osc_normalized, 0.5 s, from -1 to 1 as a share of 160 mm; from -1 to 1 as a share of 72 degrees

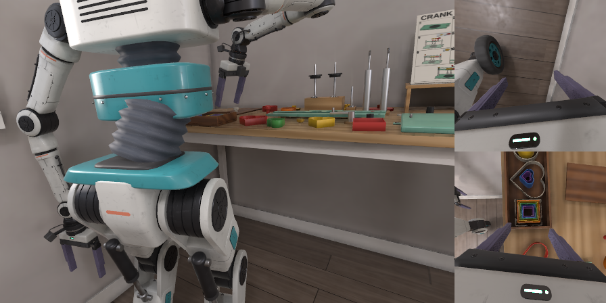R 501 -42 913, 17 34 -93, 90 -44 0, 103. L 41 401 361, 0 0 -100, 0 100 0, 128. Base. Camera -530 -382 988, 91 32 -26, 31 -95 -7

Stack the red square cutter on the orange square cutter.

[-0.217, -0.728, 0.006, -0.057, 0.034, -0.227, -0.61, 0.000, 0.000, 0.000, 0.000, 0.000, 0.000, -1.00, 0.000, 0.000, 0.000]
